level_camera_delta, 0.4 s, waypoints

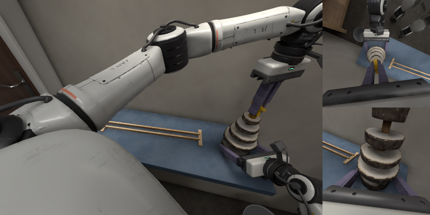R 308 495 342, -14 53 84, 99 0 17, 109. L 309 296 342, 0 100 0, -95 0 -32, 12. Base. Head 49 40. Camera 516, 0 64 77, 100 0 0

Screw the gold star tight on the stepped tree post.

R500500500500499500490 L500500500500546500488 B500500500
